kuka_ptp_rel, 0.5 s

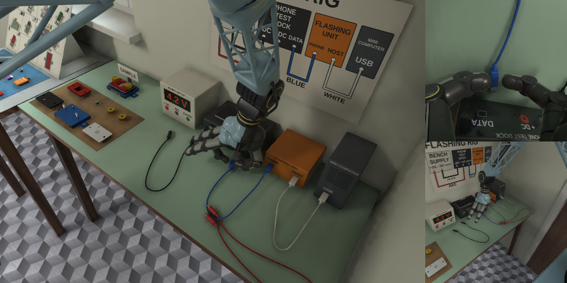R joints 27 57 22 97 -19 36 -114, 714 -85 18, -8 15 -99, -45 88 17, 14, tips 0 -19 157, 30 125 157, 0 18 161, -30 125 157. Torso joints 581. Camera 248 -457 676, 52 50 -69, 71 -70 3

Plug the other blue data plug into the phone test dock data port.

PTP_REL {A1 -0.40, A2 -0.62, A3 0.09, A4 0.90, A5 0.08, A6 -0.35, A7 0.62}
GRIP(14.7)
